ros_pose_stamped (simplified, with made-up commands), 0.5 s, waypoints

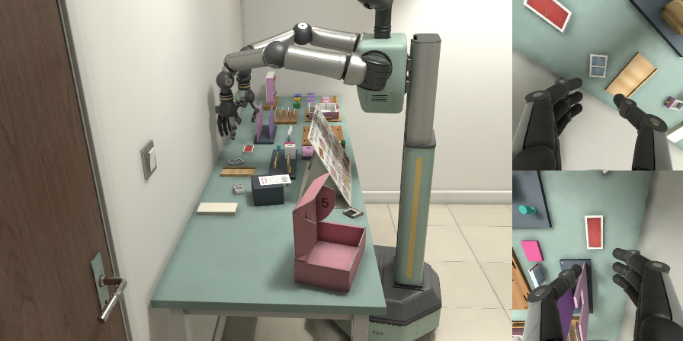R 660 -91 147, 0 0 -100, 97 24 0, 46, tips 0 -33 145, 23 31 147, 0 31 147, -23 31 147. L 673 114 145, -1 1 -100, -66 75 1, 47, tips 0 34 145, 23 -31 147, 0 -31 147, -23 -31 147. Base. Camera -7 1957 814, 27 -88 -40, -96 -27 -5
right_pose: {position: {x: 0.6602, y: -0.0910, z: 0.1472}, orientation: {x: 0.617, y: 0.787, z: 0.000, w: 0.002}}
right_gripper: {position: 0.0463}
right_thumb: {thumb_x: 0.0000, thumb_y: -0.0333, thumb_z: 0.1450}
right_index: {index_x: 0.0230, index_y: 0.0308, index_z: 0.1466}
right_middle: {middle_x: 0.0000, middle_y: 0.0306, middle_z: 0.1468}
right_ring: {ring_x: -0.0230, ring_y: 0.0307, ring_z: 0.1469}
left_pose: {position: {x: 0.6728, y: 0.1143, z: 0.1455}, orientation: {x: 0.355, y: -0.935, z: -0.006, w: 0.001}}
left_gripper: {position: 0.0466}
left_thumb: {thumb_x: 0.0000, thumb_y: 0.0337, thumb_z: 0.1455}
left_index: {index_x: 0.0230, index_y: -0.0310, index_z: 0.1466}
left_middle: {middle_x: 0.0000, middle_y: -0.0306, middle_z: 0.1467}
left_ring: {ring_x: -0.0230, ring_y: -0.0308, ring_z: 0.1469}
base: {forward: 0.0000, left: 0.0000, turn_left: 0.000}

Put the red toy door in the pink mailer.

right_pose: {position: {x: 0.6551, y: -0.0859, z: 0.1032}, orientation: {x: 0.617, y: 0.787, z: -0.001, w: 0.002}}
right_gripper: {position: 0.0605}
right_thumb: {thumb_x: 0.0000, thumb_y: -0.0409, thumb_z: 0.1450}
right_index: {index_x: 0.0230, index_y: 0.0395, index_z: 0.1466}
right_middle: {middle_x: 0.0000, middle_y: 0.0394, middle_z: 0.1468}
right_ring: {ring_x: -0.0230, ring_y: 0.0394, ring_z: 0.1469}
left_pose: {position: {x: 0.6673, y: 0.1088, z: 0.1023}, orientation: {x: 0.355, y: -0.935, z: -0.006, w: 0.000}}
left_gripper: {position: 0.0599}
left_thumb: {thumb_x: 0.0000, thumb_y: 0.0403, thumb_z: 0.1454}
left_index: {index_x: 0.0230, index_y: -0.0388, index_z: 0.1466}
left_middle: {middle_x: 0.0000, middle_y: -0.0393, middle_z: 0.1467}
left_ring: {ring_x: -0.0230, ring_y: -0.0386, ring_z: 0.1469}
base: {forward: 0.0000, left: -0.0001, turn_left: 0.000}
